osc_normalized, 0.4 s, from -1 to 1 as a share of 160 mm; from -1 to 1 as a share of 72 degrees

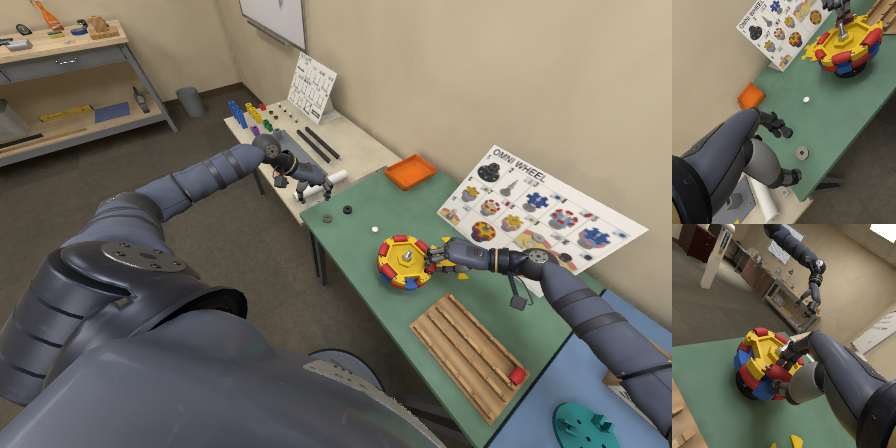R 491 -81 931, -3 42 -91, -6 91 42, 19, tips 15 30 124, 23 63 125, 7 64 125, -10 43 56, -22 42 51. L 518 329 978, 0 -1 -100, -68 73 -1, 61, tips 15 -9 125, 24 -85 126, 6 -85 126, -10 -40 66, -21 -39 59. Base. Camera 114 35 1521, 51 28 -81, 47 -88 0

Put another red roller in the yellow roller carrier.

[0.001, 0.001, -0.073, 0.000, 0.000, 0.000, 0.92, 0.000, 0.000, 0.000, 0.000, 0.000, 0.000, 0.000, 0.000, 0.000, 0.000, 0.000, 0.000, 0.000, 0.000, 0.000, 0.000, 0.000, 0.000, 0.000, 0.000, 0.000, -0.27, 0.000, 0.000, 0.000, 0.000, 0.000, 0.000, 0.000, 0.000, 0.000, 0.000, 0.000, 0.000, 0.000, 0.000, 0.000, 0.000, 0.000, 0.000]
